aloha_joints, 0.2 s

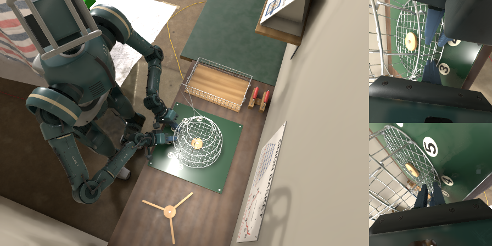R joints 50 41 -95 114 -2 -42 3, 429 -29 48, 61 51 -60, -68 -4 -73, 16. L joints 25 22 -66 112 -3 -81 -24, 430 32 43, 65 -9 -75, -75 3 -66, 0. Torso joints 466. Base. Camera 619 -480 1297, -12 40 -91, 94 35 3
[0.443, 0.381, -1.145, 1.952, -0.059, -1.412, -0.420, 0.00, 0.867, 0.713, -1.660, 1.991, -0.035, -0.736, 0.045, 0.14, 0.466, 0.000, 0.000, 0.000]

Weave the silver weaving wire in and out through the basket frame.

[0.444, 0.381, -1.145, 1.953, -0.056, -1.405, -0.422, 0.00, 0.867, 0.698, -1.659, 1.978, -0.032, -0.746, 0.043, 0.14, 0.466, 0.000, 0.000, 0.000]
